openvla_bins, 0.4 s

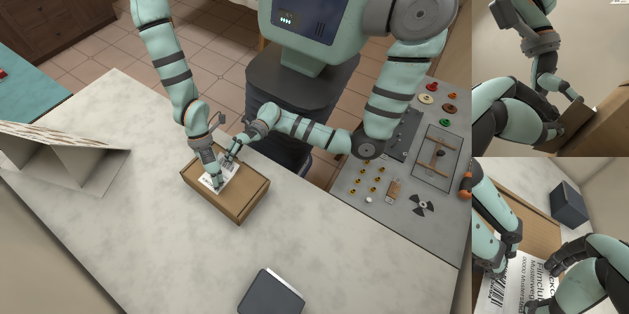R -61 56 647, 0 52 86, 37 80 -48, 42, tips 13 12 104, 17 67 105, 3 67 105. L -19 8 664, -50 85 19, 38 1 93, 0, tips 13 -37 104, 18 -45 105, 3 -44 105. Base. Camera 684, -2 -49 -87

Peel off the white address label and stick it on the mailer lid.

129 132 136 127 128 130 135 128 128 128 128 128 128 128 128 128 128 128 128 128 128 128 0 127 130 130 128 126 129 128 127 129 128 128 128
